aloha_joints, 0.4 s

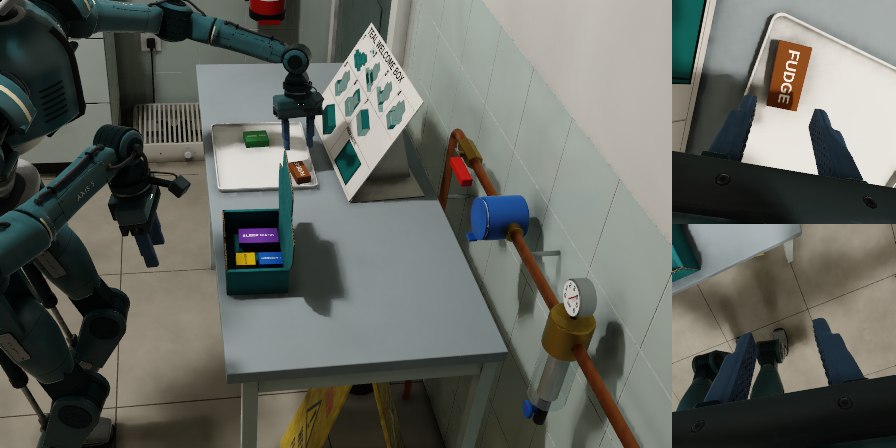R joints 65 76 -59 141 80 -93 62, 332 -270 1025, 21 0 -98, 0 -100 0, 50. L joints 66 45 -75 57 88 -74 -62, 570 358 861, 6 -20 -98, -94 -34 1, 48. Torso joints 439. Base. Camera 561 -1388 1948, 5 80 -60, 100 -1 7
[1.153, 0.789, -1.303, 0.992, 1.541, -1.289, -1.089, 0.43, 1.126, 1.326, -1.032, 2.460, 1.394, -1.625, 1.090, 0.46, 0.439, 0.000, 0.000, 0.000]

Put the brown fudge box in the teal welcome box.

[1.099, 0.736, -1.306, 0.948, 1.515, -1.222, -1.073, 0.42, 1.127, 1.326, -1.032, 2.461, 1.394, -1.626, 1.091, 0.46, 0.439, 0.000, 0.000, 0.000]
